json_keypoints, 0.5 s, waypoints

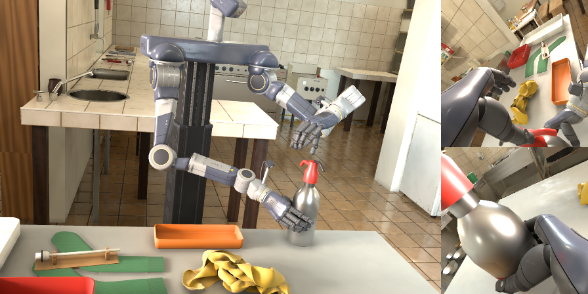R 564 141 97, 34 86 -37, 93 -37 0, 88, tips 15 -3 124, 21 104 125, 4 96 126, -13 95 122, -28 95 107. L 535 112 328, 5 -31 -95, -15 94 -32, 84, tips 16 3 125, 21 -96 126, 4 -96 126, -13 -97 121, -28 -96 107. Base. Camera 1572 -754 703, -84 46 -29, 44 89 11
{"right": {"points": [523.2, 37.1, 141.9, 514.1, 160.5, 97.2, 614.4, 120.6, 97.2], "thumb": [14.9, -3.2, 124.1], "index": [20.6, 104.0, 124.7], "middle": [3.7, 95.5, 125.8], "ring": [-12.7, 95.0, 121.7], "little": [-27.8, 94.9, 106.6]}, "left": {"points": [529.1, 149.9, 442.1, 527.1, 160.9, 311.8, 542.4, 63.6, 344.7], "thumb": [16.2, 2.5, 124.8], "index": [21.2, -96.3, 125.6], "middle": [3.6, -96.3, 125.8], "ring": [-12.6, -97.1, 121.4], "little": [-27.7, -96.1, 106.5]}, "base": [0.0, 0.0, 0.000]}

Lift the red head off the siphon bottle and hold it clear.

{"right": {"points": [523.3, 37.4, 141.7, 521.6, 157.9, 96.9, 607.4, 123.7, 96.8], "thumb": [16.1, 32.3, 123.2], "index": [20.2, 89.2, 128.1], "middle": [3.6, 87.0, 125.7], "ring": [-12.2, 91.8, 122.4], "little": [-28.1, 95.2, 106.7]}, "left": {"points": [564.7, 139.2, 445.7, 556.5, 189.7, 325.5, 572.7, 87.6, 325.9], "thumb": [14.8, 2.5, 124.7], "index": [21.2, -96.4, 125.6], "middle": [3.7, -96.4, 125.8], "ring": [-12.5, -97.1, 121.2], "little": [-27.9, -96.8, 105.9]}, "base": [0.0, -0.1, 0.000]}
